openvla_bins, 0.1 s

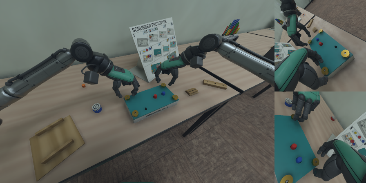R 136 -49 460, 0 69 72, -86 -37 35, 42, tips 14 18 124, 24 75 125, 7 75 125, -10 41 62, -21 39 56. L -46 11 400, 0 70 72, -96 21 -20, 41, tips 16 -19 124, 24 -74 125, 6 -75 125, -10 -40 62, -21 -39 56. Base. Head 0 26. Camera 369, 0 -69 -72

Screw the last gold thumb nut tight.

128 128 128 128 128 128 113 128 128 128 128 128 128 128 128 128 128 128 128 128 128 128 128 128 128 128 128 128 110 128 128 128 128 128 128 128 128 128 128 128 128 128 128 129 128 128 128 128 128
